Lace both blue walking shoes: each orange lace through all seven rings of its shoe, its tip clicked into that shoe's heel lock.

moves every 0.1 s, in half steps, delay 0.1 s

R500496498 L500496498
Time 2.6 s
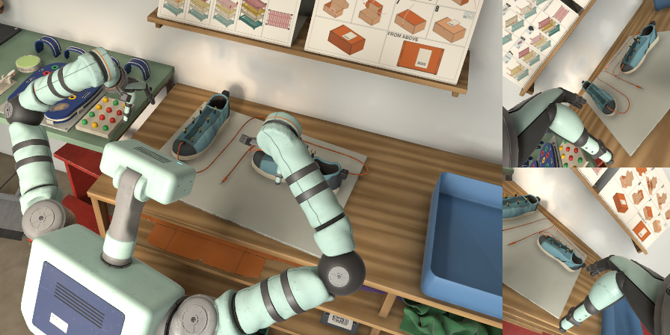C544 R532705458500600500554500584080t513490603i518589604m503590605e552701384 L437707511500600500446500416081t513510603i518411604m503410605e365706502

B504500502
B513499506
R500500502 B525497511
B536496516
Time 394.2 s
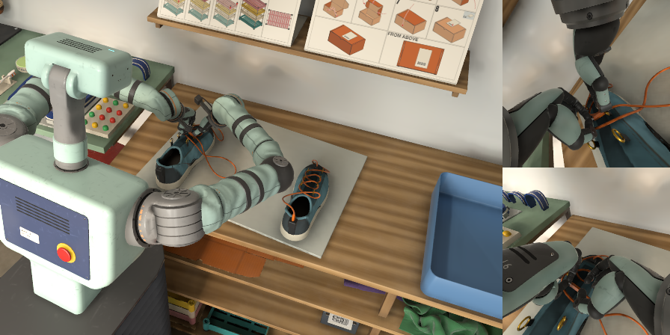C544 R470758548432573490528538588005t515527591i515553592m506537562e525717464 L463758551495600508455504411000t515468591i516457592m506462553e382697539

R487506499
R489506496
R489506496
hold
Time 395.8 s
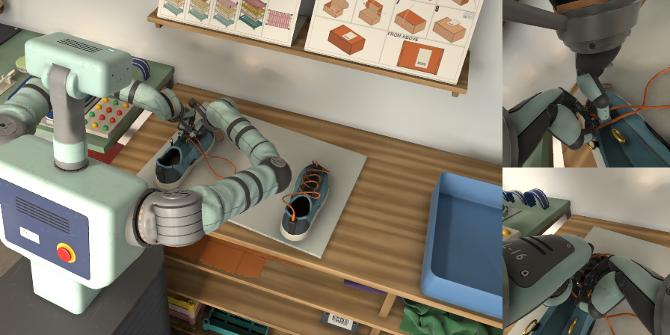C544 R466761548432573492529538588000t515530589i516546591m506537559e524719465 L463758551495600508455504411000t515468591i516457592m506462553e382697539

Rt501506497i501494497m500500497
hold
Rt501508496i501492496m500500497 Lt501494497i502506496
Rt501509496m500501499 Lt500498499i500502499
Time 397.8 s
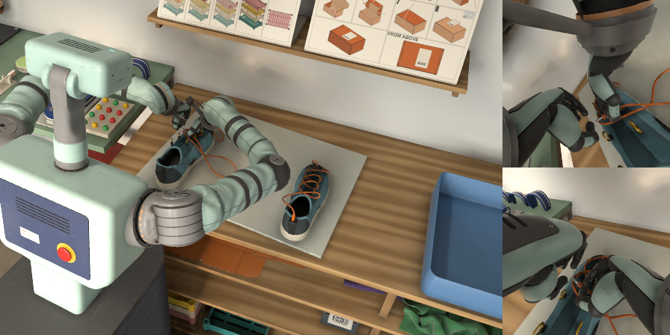C544 R464759549432573492529538588000t515531590i516545592m506537555e523718466 L458753553495600508455505411006t514473591i515447592m506463562e378694539

R487484505t503518488i504483486m500501499 L476476510
R488486503 L477480507e482486500
R486488503t502519487i504482485 L476484510
R485490505 L474488510
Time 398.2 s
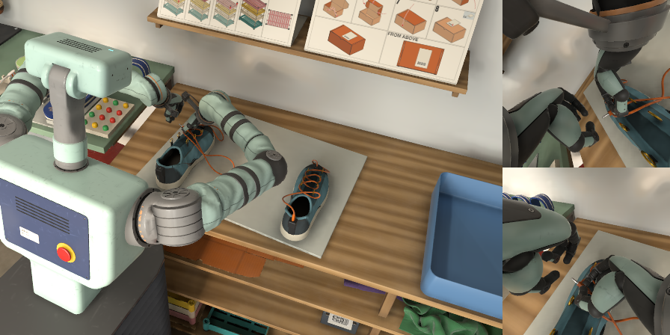C544 R461756551432573491529538588000t516531590i516545592m506538554e521716468 L453748555495600508455505411006t514473591i515447592m506463562e372690540

R484490504500500498500 L473490508
R488490494499504486500 L480496502500498492500
R496490484496510474500 L487502495499500486500
R500488480495514468500 L490504492498500482500
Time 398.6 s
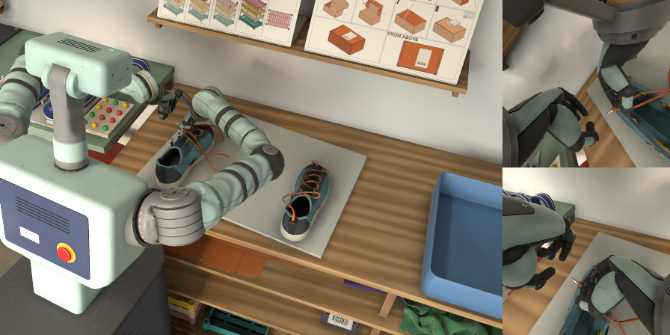C544 R458755551437577492534536587000t515531590i516545592m506538554e519714471 L448747557499600508456506410006t514473591i515447592m506463562e365690540

R501488479495514466500 L490506492496500482500
R501490479495514466500 L483508496496500482500
R500492482495512468500 L475508499498498482500
R500492484493506467500t503519487i504481484m500500499 L469508501498498482500
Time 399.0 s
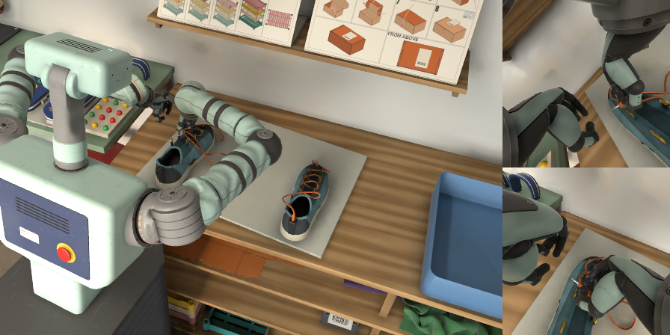C544 R459754547457590494551529581000t515531590i516545592m506538554e517704474 L445750556512599505457510410006t514473591i515447592m506463562e357693540

R503492485491502467500 L469508501498500482500
R504492489489494470500 L481508498496500482500
R505494493486486472500 L492506494496500482500
R505498493484482473500 L496508491498500482500
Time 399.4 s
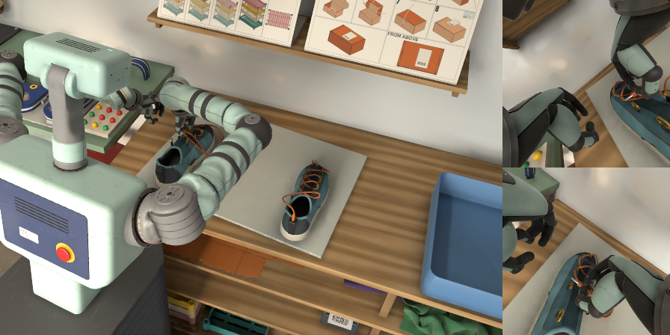C544 R460753544480597487556522580000t515531590i516545592m506538553e511697479 L440752556526597503459513410006t514473591i515447592m506463562e347697538

R506498492484482473500 L494508491498500482500
R506498492486484472500 L492506492496500480500
R505498495486484476500 L492506492498500482500
R503506497490488484500 L505508487498500482500
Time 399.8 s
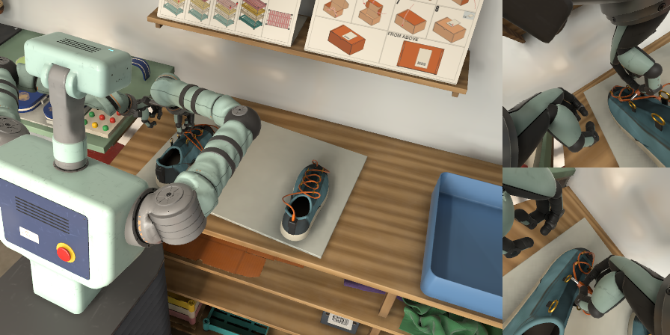C544 R462754543502596474550522584000t515531590i516545592m506538553e504694482 L439754555539592500462517409006t514473591i515447592m506463562e341701536

R504510499496494491500 L518508482496500482500
R504506499 L515504486498500490500
R502500500
hold
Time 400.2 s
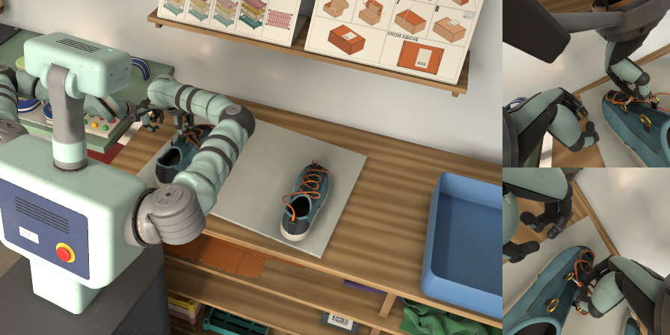C544 R463756543509595470547522585000t515531590i516545592m506538553e501694484 L442755552548588499463519409006t514473591i515447592m506463562e339706535

hold
L502496498
hold
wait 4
R503496495 L501496496
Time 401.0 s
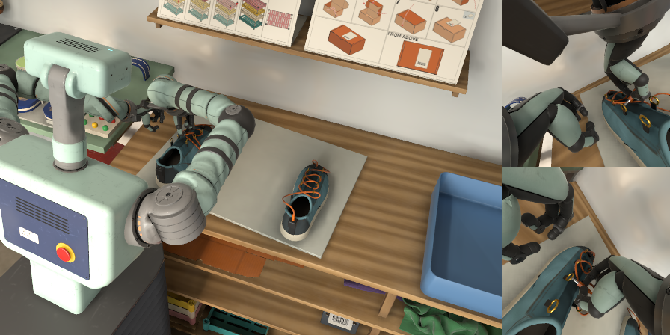C544 R463756543509595471548522585000t515531590i516545592m506538553e501694484 L442755552548588499463519409006t514473591i515447592m506463562e339706535

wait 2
L502498498
hold
R502498498
R500502498501498506500 L511498493502500502500e516498507
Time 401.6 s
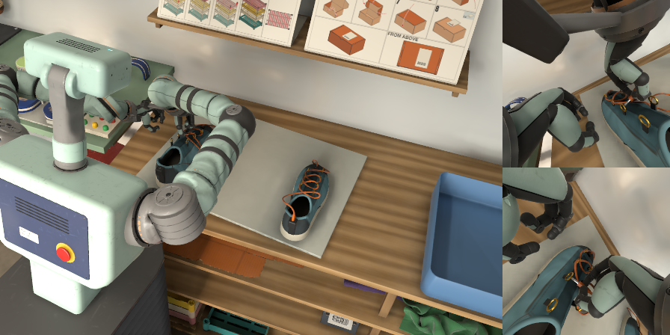C544 R463756543509595471548522585000t515531590i516545592m506538553e501694484 L442755552548588499463519409006t514473591i515447592m506463562e339706535

R498506500503498514500 L522498489503500503500
R496508501509498523500 L528498488503500505500
R492508502512498528500 L526500488502500508500
R492506500510500526500 L524498488504502507500
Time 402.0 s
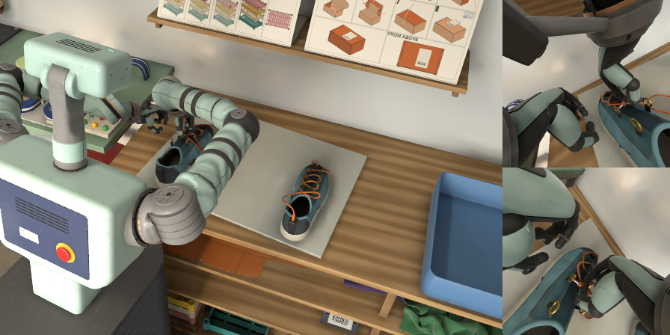C544 R462757544500597474544523587000t515531590i516545592m506538553e505697482 L446756551545589500463519409006t514473591i515447592m506463562e344707537

R494502499509500521500 L522498489503502505500
R496500499507500511500 L513498493
Rt503520486i505480484 L505498497
R500496498500500502500 L502496498
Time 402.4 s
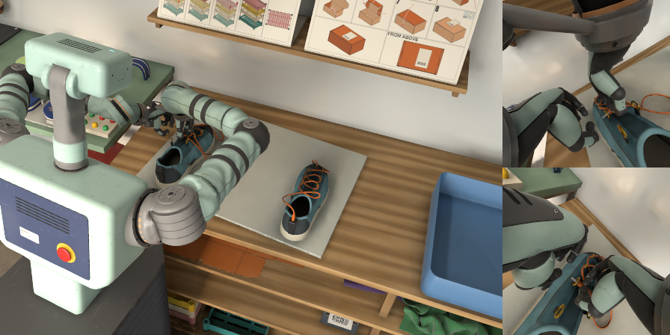C544 R460759544486597480541524588000t515531590i516545592m506538553e510701479 L450756549542591501461519410006t514473591i515447592m506463562e349708538

hold
hold
hold
hold
hold
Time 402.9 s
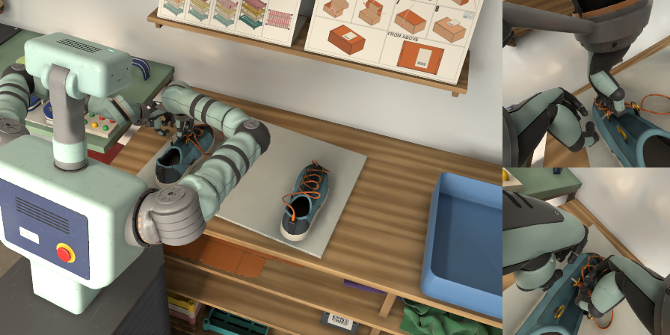C544 R460759545485597480540524588000t515531590i516545592m506538553e510702479 L450756549542591501461519410006t514473591i515447592m506463562e350708538

hold
hold
hold
hold
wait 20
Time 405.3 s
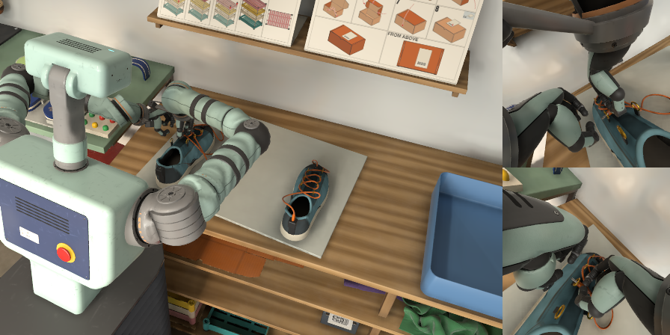C544 R460759545485597480540524588000t516531591i516545592m506538553e510702479 L450756549542591501461519410006t514473591i515447592m506463562e350708538

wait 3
R499498496501500504500 L503498497
R499498496504500509500 L507500494500500502500
R498498498507500513500 L511504493501500504500
R498498498508500517500 L515504493503500503500
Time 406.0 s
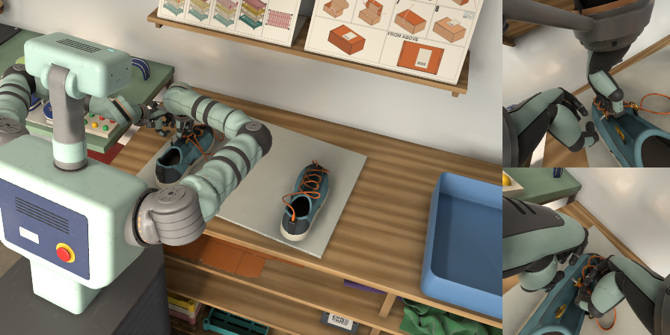C544 R460759545481597482539524589000t516531591i516545592m506538553e512702478 L451757549541591501461519410006t514473591i515447592m506463562e351708538

R496498499505500515500 L515504493503498503500
R496500499505500511500 L515506493
L509504494500500502500
R500496498500500502500 L505502495
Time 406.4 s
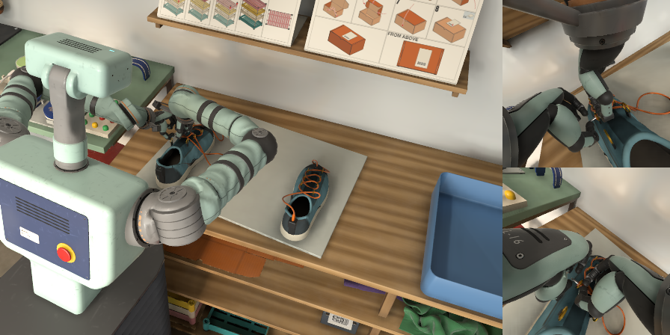C544 R459759545472595486537524590000t516531591i516545592m506538553e515706476 L454759548539592503461519410006t514473591i515447592m506463562e355710539

L502500498
hold
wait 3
Lt500499500i500502500
Lt500495500i500505500
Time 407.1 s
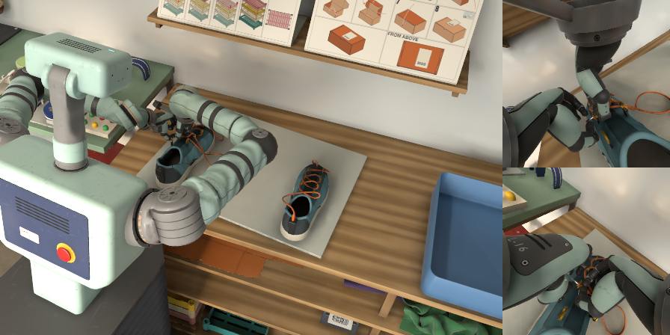C544 R459759545471595486537524590000t516531591i516545592m506538553e515706476 L454759548539592502461519410005t514473591i515447592m506463562e356710539

hold
Li500505500
Lt500497500i500505500
Li501505500
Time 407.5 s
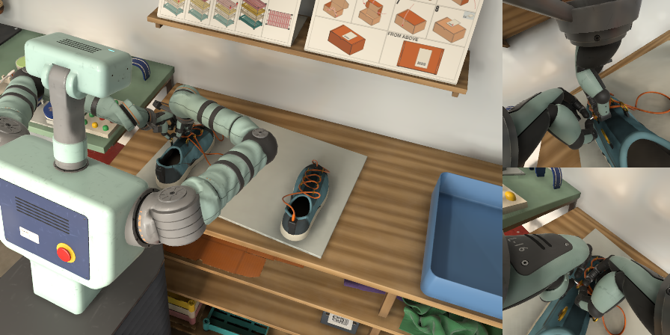C544 R459759545471595486537524590000t516531591i516545592m506538553e515706476 L454759548539592502461519410000t514469591i515453592m506463562e356710539

Lt500501499i500501499
Lt501499498i501502498m500500499
Lt501495496i501504496m500500497
hold
Lt500496498i500503498m500500497
Lt500495498i500504498m500500497
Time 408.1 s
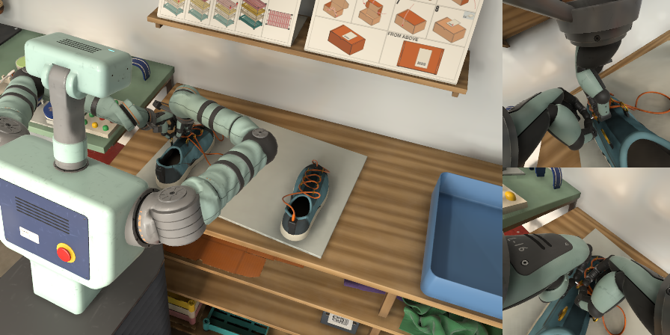C544 R459759545471595486537524590000t516531591i516545592m506538553e515706476 L454759548539592502461519410000t515468589i516456590m506463559e356710539

Li501505498
Lt501494498m500500497
Li501506497
Lm500500498
Lt501493497m500500498
hold
Lm500499498
hold
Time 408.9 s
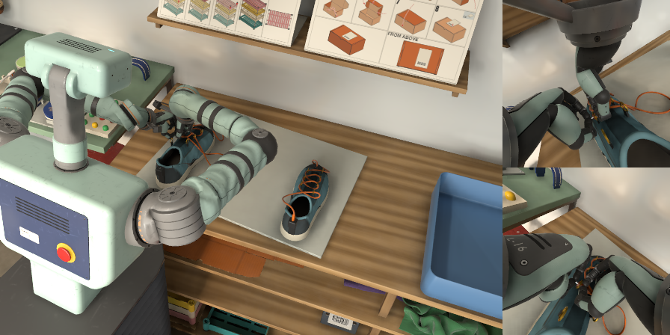C544 R459759545471595486537524590000t516531591i516545592m506538553e515706476 L454759548539592502461519410000t515467590i516456591m506463553e356710539

hold
hold
hold
hold
hold
hold
hold
hold
hold
hold
hold
hold
hold
Li501507496
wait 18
Rt502520486 Lt501489494i503511492m500500501
Rt501515490i503486489m500500502 Lt501486491i503513489
Rt500504497i501498496m500499503 Li503514489
Rt499496500i499507499m500499508 Lt502485491
Rt499495500i499508499m499500506 Li503515489m500500499
Rt499494500i499508500m499500505
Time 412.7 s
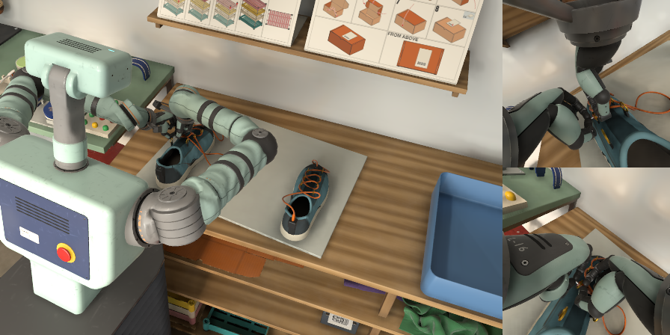C544 R459759545471595486537524590000t516531590i516547591m506537557e515706476 L454759548539592503461519410000t515467590i516456591m506462553e356710539

Rt499497500i499503500m500500503
Rt500499500
hold
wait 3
R502498498 L496498499
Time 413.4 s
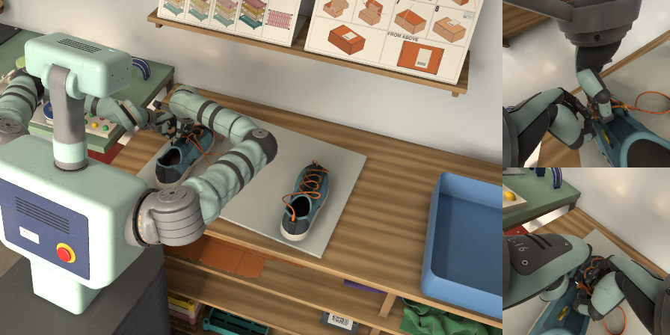C544 R459759545471595486537524590006t515526590i515553591m506537562e515706476 L454759548539592502461519410000t514467590i516456592m506462552e356710539

L492498502
R503496495 L492496502
R505494495 L490496500
R507494494 L490496502
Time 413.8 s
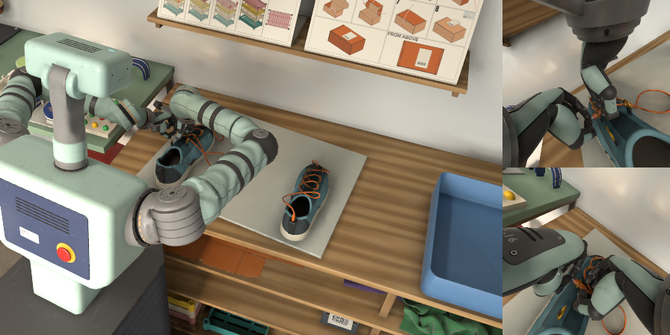C544 R459759545471595486537524590006t515526590i515553591m506537562e515706476 L453759548539592502461519410000t514467590i516456592m506462552e354710539

R509490496 L490498502
R513486495 L490498502
R515486495 L492496500
R513486495 L496496499
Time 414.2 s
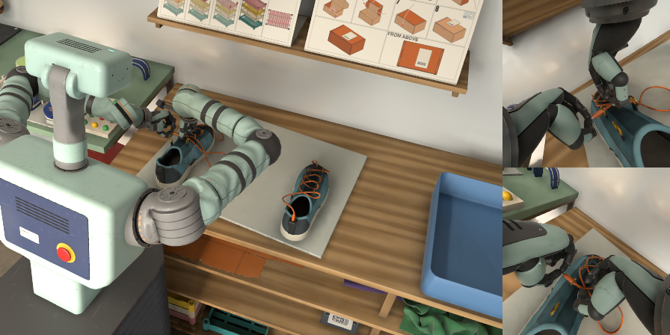C544 R462757544471595486537524590006t515526590i515553591m506537562e517705475 L451759549539592503461519410000t514467590i516456592m506462552e352710538

R507490496 L498498498
R503494497 L498498498
hold
hold
hold
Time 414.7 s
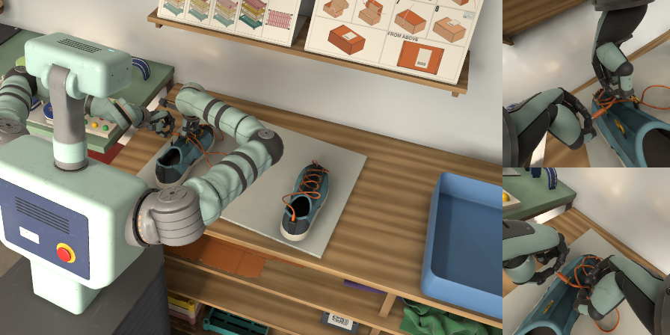C544 R463756544471595486537524590006t515526590i515553591m506537562e518704474 L450760549539592502461519410000t514467590i516456592m506462552e351709538

R486496503499504494500
R471496509498508490500
R466498512496510491500
R469502509496508491500
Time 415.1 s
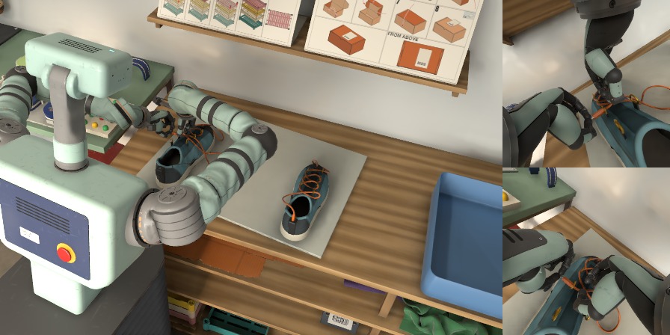C544 R459756546475596486541524588006t515526590i515553591m506537562e514703477 L450760549539592503461519410000t514467590i516456592m506462552e351709538

R480504502499504494500
R489508498502502498500
R493510497
R495510495
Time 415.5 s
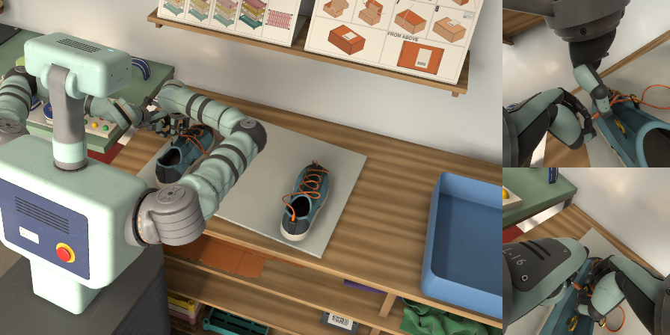C544 R455758547478596485545523586006t515526590i515553591m506537562e508702480 L450760549539592502461519410000t514467590i516456592m506462552e351709538

R497506497500500500500
hold
hold
Rt500503500i500498500
Rt500505500i501496500
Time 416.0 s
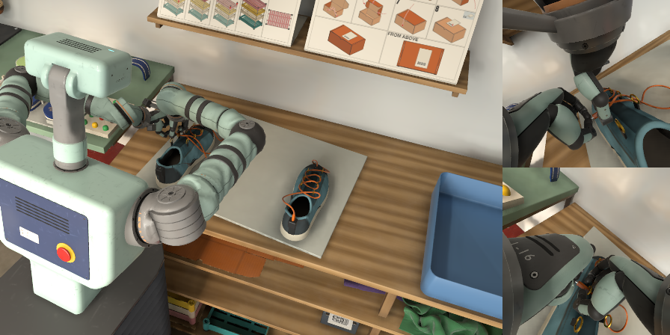C544 R455760547478596485545523586006t515526590i515553591m506537562e508703481 L450760550539592502461519410000t514467590i516456592m506462552e351709538

hold
Rt500501500i500496500
Rt500497500i500496501 Li504515487
Ri500496501
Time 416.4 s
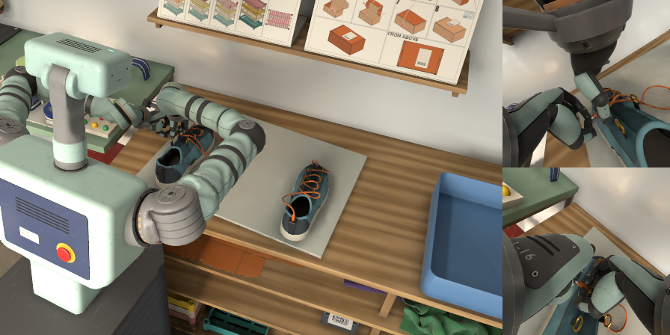C544 R455760547478596485545523586001t515529591i515549591m506537562e508703481 L450760550539592502461519410000t514467590i516456592m506462552e351709538

Ri501495500
Rt500502500i500499499
Rt501505498i501497497m500500499
Rt501508497i501495496m500500497
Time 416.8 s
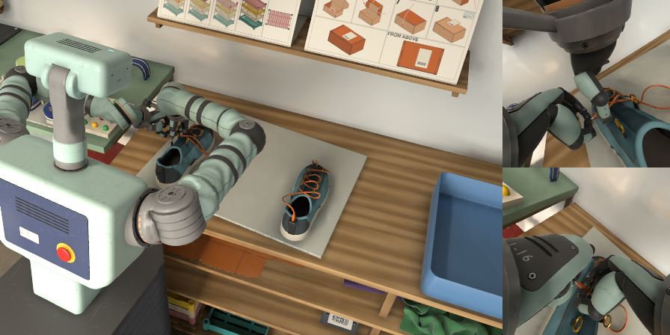C544 R455760547478596485545523586001t515527591i516546592m506537562e508703481 L450760549539592502461519410000t514467590i516456592m506462552e351709538

Rt501508496i501494496
Rt500505498i500495498m500500497
Ri501495498m500500497
Rt500505498i501494497
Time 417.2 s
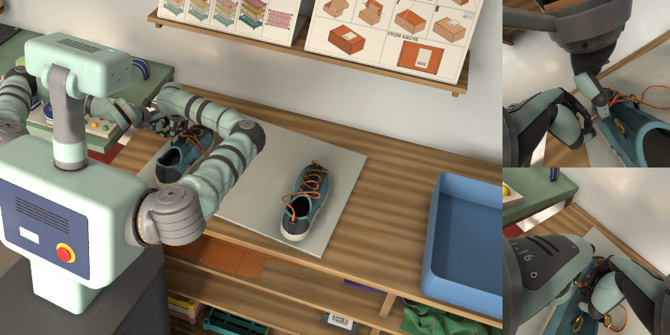C544 R455760547478596485545523586000t515530589i516545591m506537559e508703481 L450760549539592502461519410000t514467590i516456592m506462552e351709538

Rt500506497i501493496m500500497
Rt501507497i502492496 Lt502489494i503512491
Rt501508497m500500498 Lt501496498i501504497
Ri501491495 Lt500501500i500499500
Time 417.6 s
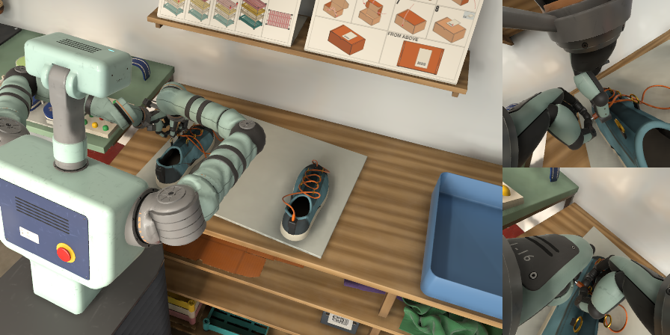C544 R455760547478596485545523586000t515530590i518545592m506537556e508703481 L450760549539592502461519410000t514467590i516456592m506462552e351709538

Rt501509496i498490493 Lt500501500
Ri497489492 Lt500502500i500497500
Rt502509496 Lt500503500
Rt502510495i502489492 Lt500506500i499492500m500501503
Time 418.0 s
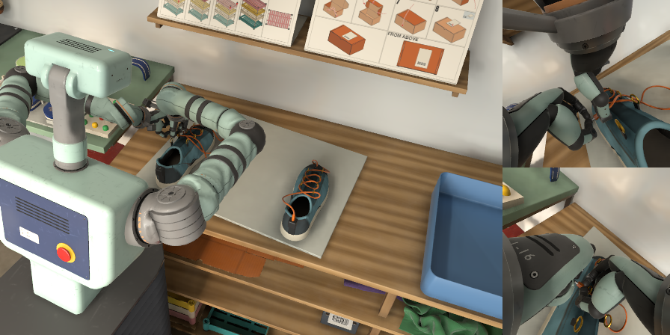C544 R455760547478596485545523586000t514531590i516545592m506537555e508703481 L450760550539592502461519410000t514469590i516455592m506462552e351709538

Lt500504500m500501506
Rt502512494i502488491 Li499495500m500502506
Lm500500505
Rt502513493i502487490m500501499 L500496498m499500504
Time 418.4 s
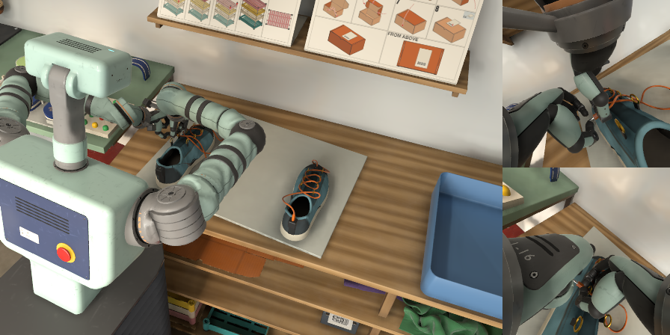C544 R455760547478596485545523586000t514531590i516545592m506537555e508703481 L450760549539592502461519410005t514473590i515448592m506464558e351709538

L496490499e498488500
Rt503514492i503486489 L490486500m500500502
R496496499 L482484502
R490498502 L477484505
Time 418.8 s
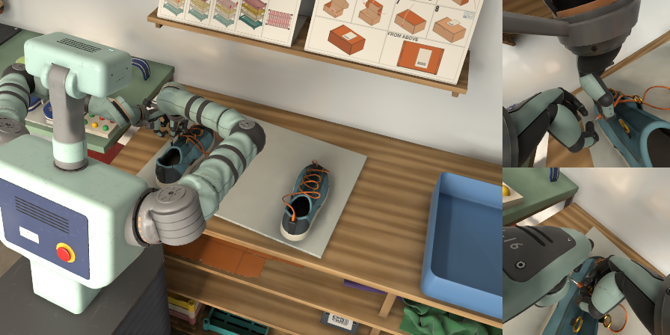C544 R455760547478596485545523586000t515531590i516545592m506538554e508703481 L448758550539592503461519410005t514474590i515447592m505464561e350707538

R484498504 L469484507
R478498503 L461486509
R477496499 L462488506
R481494496t502515491m500500499 L466488502
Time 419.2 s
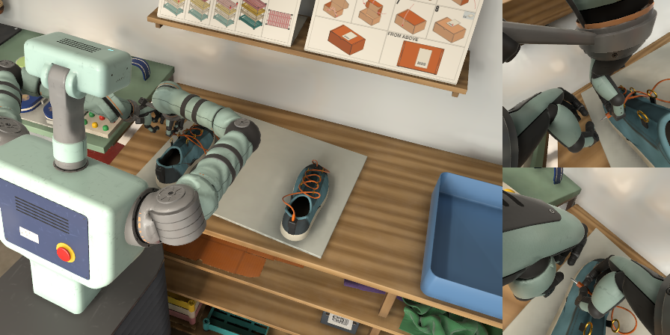C544 R451760548478596485545524586000t515530590i516545592m506538554e504703482 L441755552539592503461519410005t514473590i515447592m506464562e343704536

R485492497 L469488501
R485492497 L474490502
R483494498 L474490502
R482492500500500502500 L472490502
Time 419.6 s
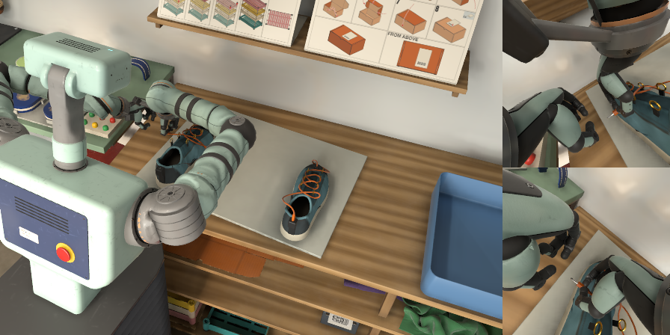C544 R447759548478596485545524586000t514531590i516545592m506538553e502703483 L434754553539592503461519410005t514473590i515447592m506464562e336701534

R484478500507500511500 L474484504492500502500
R485462499511498522500 L478474503485500505500
R487454499515498529500 L482466500481500506500
R485450499516498533500 L485464497480500504500e492454492
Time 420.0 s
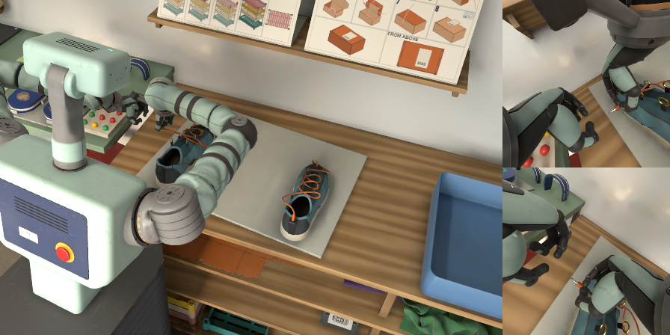C544 R443754549467594490542523588000t514531590i516545592m506538553e503703483 L428750554537593495461511409005t514473590i515447592m506464562e331696531

R481446498518500533500 L495470495484502504500e503468497
R481440498521502530500 L504480491488502503500
R483436498523504530500 L506490492
R487430495525506527500
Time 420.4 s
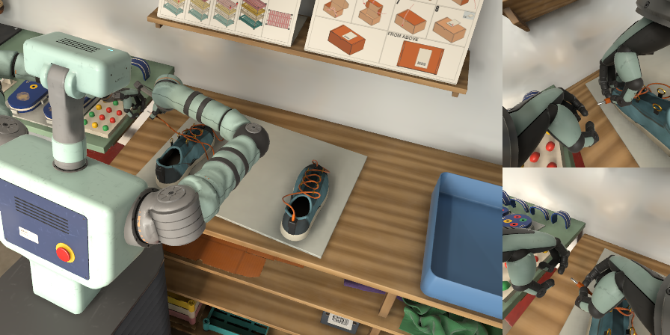C544 R438741549446584504537519591000t514531590i516545592m506538553e510704479 L427745553535593485460500408005t514473590i515447592m506464562e330689530

R493426489525506527500 L502496498
R501424485525504527500e534504478
R511420483523500530500e539504473
R520416481521496530500
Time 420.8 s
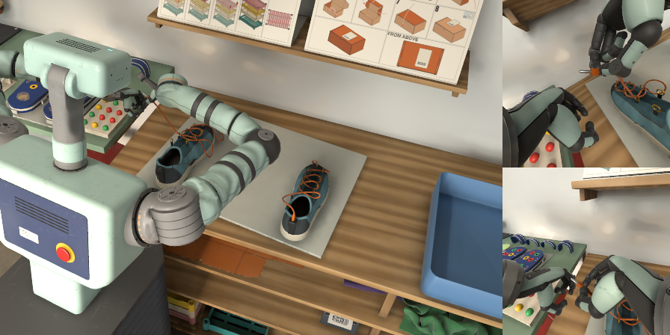C544 R437725548431569521538509592000t514531590i516545592m506538553e517705475 L428745553535593485460500408005t514473590i515447592m506464562e330689530

R533412474518492527500
R544412468515490523500
R553414461515492521500
R556418457514498517500
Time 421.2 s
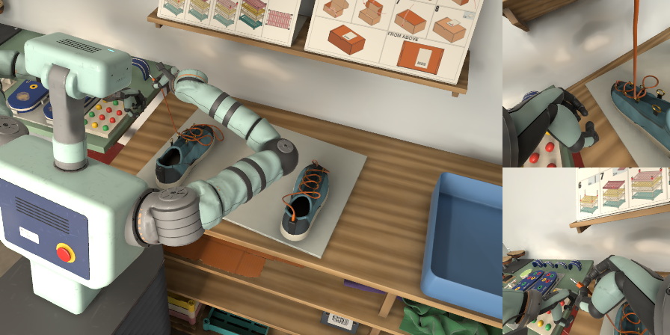C544 R445705543418551525532503595000t514531590i516545592m506538553e527704466 L428745553535593485460500408005t514473590i515447592m506464562e330689530

R559424452511504512500
R562428447508510506500
R563430443507514503500
R561434443504516499500
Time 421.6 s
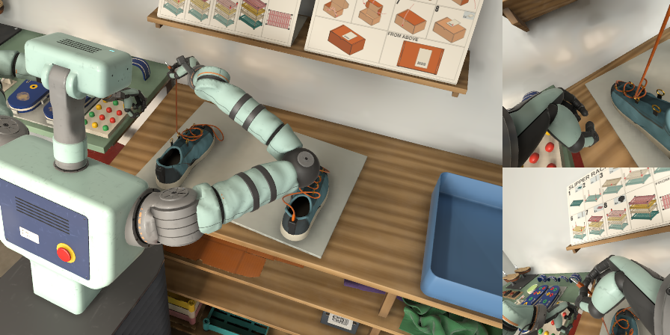C544 R458689532416543533536498593000t514531590i516545592m506538553e537699452 L428745553535593485460500408005t514473590i515447592m506464562e330689530

R554442449504514499500
R546452457504510499500
R532466470502508500500
R519476483502504502500
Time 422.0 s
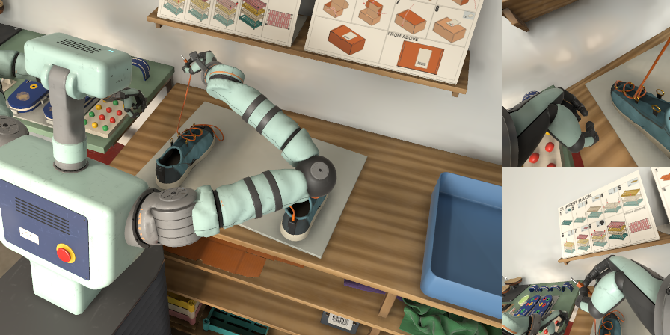C544 R469677522420542543545495589000t514531590i516545592m506538553e543690437 L428745553535593485460500408005t514473590i515447592m506464562e330689530

R508486492
hold
R501496496
hold
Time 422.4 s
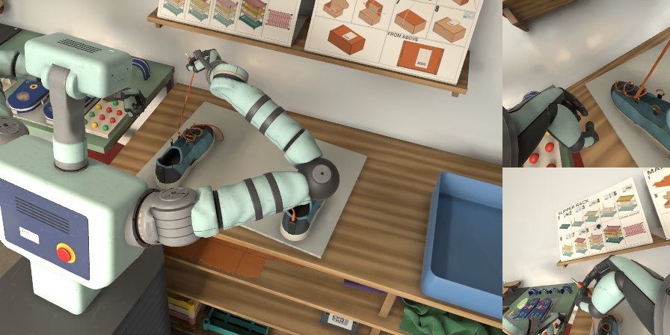C544 R471675521420541544546494589000t514531590i516545592m506538553e544689434 L428745553535593485460500408005t514473590i515447592m506464562e330689530

hold
hold
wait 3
R497496497 L498498498
hold
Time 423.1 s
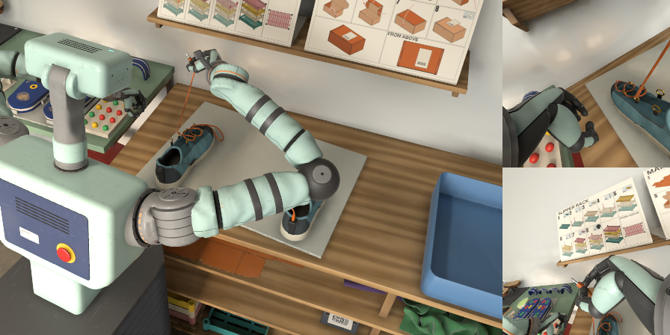C544 R471675521420541544546494589000t514531590i516545592m506538553e544689433 L428745553535593485460500408005t514473590i515447592m506464562e330689530

Rt504515492
hold
hold
hold
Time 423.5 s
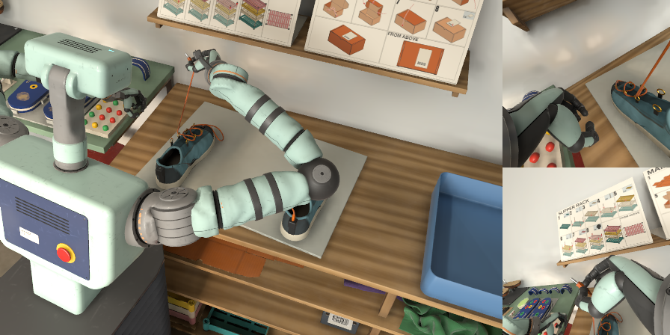C544 R471675521420541544546494589000t515531591i516545592m506538553e544689434 L428745553534593485460500408005t514473590i515447592m506464562e330689530

R511510487500502498500
R525526474
R539542463496498499500
R547558455489494496500
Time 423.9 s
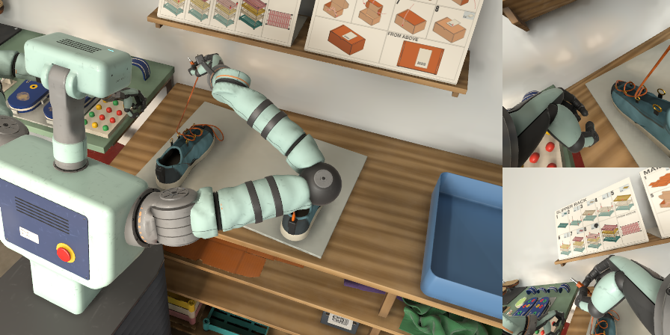C544 R473679518421542544547494588000t515531591i516545592m506538553e546690429 L427745553535593485460500408005t514473590i515447592m506464562e330689530

R549570452482490492500
R545572455477488487500
R534566462475490481500
R524560470476492475500
